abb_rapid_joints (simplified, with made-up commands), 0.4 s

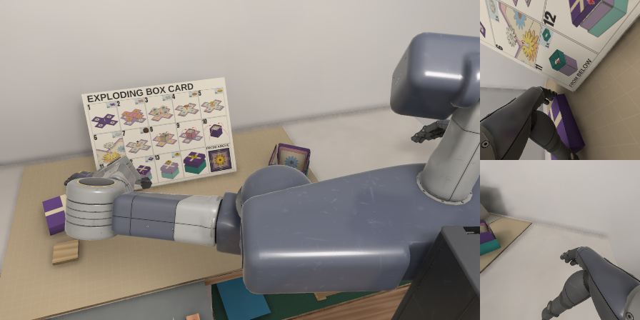R joints 63 58 -49 80 79 -84 1, 534 -313 143, -9 49 -87, 99 17 0, 96, tips 15 -13 123, 21 106 124, 4 107 125, -13 107 121, -28 104 102. L joints 79 91 -122 70 37 -43 47, 443 696 30, -22 55 -81, -89 -45 -6, 96, tips 14 20 119, 18 -116 120, 3 -113 120, -12 -109 120, -28 -105 102. Torso joints 537. Camera -315 293 816, 77 -4 -64, -4 -100 2
T_ROB_R: MoveAbsJ [62.8,57.8,-49.4,80.5,79.4,-83.9,1.4], v10, fine, tool0;
T_ROB_R: g_MoveTo 96.0;
T_ROB_R: Set_thumb [14.7,-12.5,122.9];
T_ROB_R: Set_index [21.3,105.9,124.1];
T_ROB_R: Set_middle [4.0,106.8,125.0];
T_ROB_R: Set_ring [-12.6,107.0,121.3];
T_ROB_R: Set_little [-28.0,104.4,102.1];
T_ROB_L: MoveAbsJ [78.7,90.6,-121.6,70.2,37.4,-42.9,47.0], v10, fine, tool0;
T_ROB_L: g_MoveTo 96.0;
T_ROB_L: Set_thumb [14.4,19.8,119.2];
T_ROB_L: Set_index [18.4,-115.6,119.6];
T_ROB_L: Set_middle [3.0,-112.7,120.4];
T_ROB_L: Set_ring [-12.3,-109.0,120.3];
T_ROB_L: Set_little [-27.7,-105.2,101.7];
Set_torso [537.3];

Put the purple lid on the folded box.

T_ROB_R: Set_thumb [14.8,-12.6,123.0];
T_ROB_R: Set_index [21.2,105.8,124.1];
T_ROB_R: Set_middle [4.0,106.3,124.7];
T_ROB_R: Set_ring [-12.6,106.8,121.4];
T_ROB_R: Set_little [-28.0,104.3,102.2];
T_ROB_L: MoveAbsJ [78.6,90.6,-121.7,70.1,37.8,-42.9,46.7], v10, fine, tool0;
T_ROB_L: Set_thumb [14.7,26.9,114.0];
T_ROB_L: Set_index [21.3,-121.1,114.1];
T_ROB_L: Set_middle [4.0,-119.7,116.4];
T_ROB_L: Set_ring [-12.3,-121.9,112.0];
T_ROB_L: Set_little [-27.8,-117.6,92.1];
